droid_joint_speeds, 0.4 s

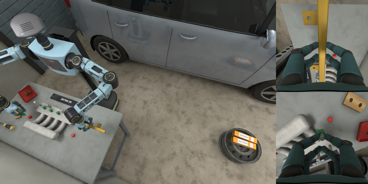R joints 102 41 -108 97 -82 79 -6, 496 -174 991, 0 -1 -100, -52 -86 1, 8, tips 18 -12 131, 19 13 131, -19 5 130, -19 -7 131. L joints 74 83 -71 109 -91 93 25, 420 400 1016, 0 0 -100, 100 -1 0, 13, tips 19 15 131, 19 -14 131, -19 -14 130, -19 15 131. Torso joints 739. Base. Camera 511 877 1950, -42 -21 -88, -34 94 -6

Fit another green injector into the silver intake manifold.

[-0.11, -0.50, 0.17, 0.02, -0.05, 0.02, -1.39, 1.00, 0.000, 0.000, 0.000, 0.000, 0.000, 0.000, 0.000, 0.000, 0.000, 0.000, 0.000, 0.000, 0.00, 0.00, 0.00, 0.00, 0.00, 0.00, 0.00, 1.00, 0.000, 0.000, 0.000, 0.000, 0.000, 0.000, 0.000, 0.000, 0.000, 0.000, 0.000, 0.000, 0.000, 0.000, 0.000, 0.000]
